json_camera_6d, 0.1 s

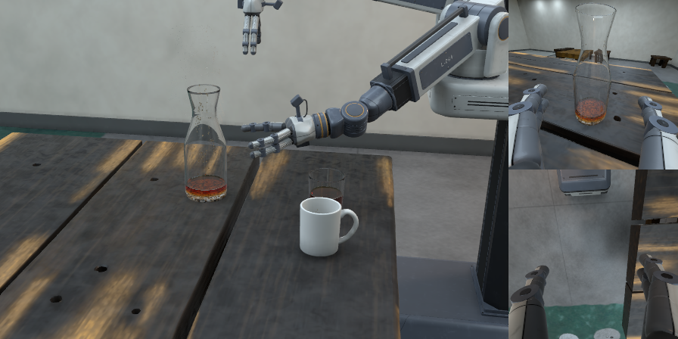R -1 -365 2011, 0 93 38, -17 37 -91, 126, tips 0 -75 146, 12 74 147, -12 74 147. L -7 -72 1595, -98 19 -7, -13 -37 92, 126, tips 0 76 145, 12 -74 146, -12 -74 146. Camera 1466, 0 -93 -38
{"right": {"position": [-0.001, -0.365, 2.011], "rotation": [0.986, 0.065, -0.156, -0.169, 0.371, -0.913], "gripper": 0.126, "thumb": [0.000, -0.075, 0.146], "index": [0.012, 0.074, 0.147], "middle": [-0.012, 0.074, 0.147]}, "left": {"position": [-0.007, -0.072, 1.595], "rotation": [-0.145, -0.909, -0.391, -0.134, -0.374, 0.918], "gripper": 0.126, "thumb": [0.000, 0.076, 0.145], "index": [0.012, -0.074, 0.146], "middle": [-0.012, -0.074, 0.146]}}

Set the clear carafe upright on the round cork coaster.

{"right": {"position": [-0.001, -0.365, 2.011], "rotation": [0.986, 0.066, -0.155, -0.169, 0.370, -0.914], "gripper": 0.126, "thumb": [0.000, -0.075, 0.146], "index": [0.012, 0.074, 0.147], "middle": [-0.012, 0.074, 0.147]}, "left": {"position": [0.006, -0.080, 1.594], "rotation": [-0.136, -0.910, -0.391, -0.133, -0.375, 0.918], "gripper": 0.126, "thumb": [0.000, 0.076, 0.145], "index": [0.012, -0.074, 0.146], "middle": [-0.012, -0.074, 0.146]}}
